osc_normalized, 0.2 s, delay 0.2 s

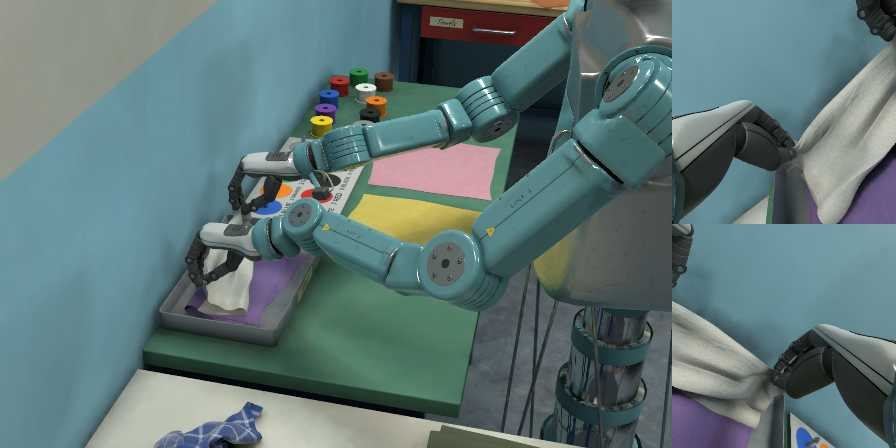R 643 -97 92, 45 -3 -89, 89 -4 45, 0, tips 17 39 122, 21 55 123, 4 46 125. L 654 103 69, 45 -2 -89, -89 5 -45, 0, tips 16 -41 123, 21 -54 125, 5 -47 125. Base. Camera 229 1361 917, 15 -86 -49, -98 -18 2

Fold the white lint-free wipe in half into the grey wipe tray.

[-0.066, 0.006, -0.070, 0.000, 0.000, 0.000, 1.00, 0.000, 0.000, 0.000, 0.000, 0.000, 0.000, 0.000, 0.000, 0.000, -0.035, 0.002, -0.043, 0.002, 0.006, 0.000, 1.00, 0.000, 0.000, 0.000, 0.000, 0.000, 0.000, 0.000, 0.000, 0.000, 0.000, 0.000, 0.000]
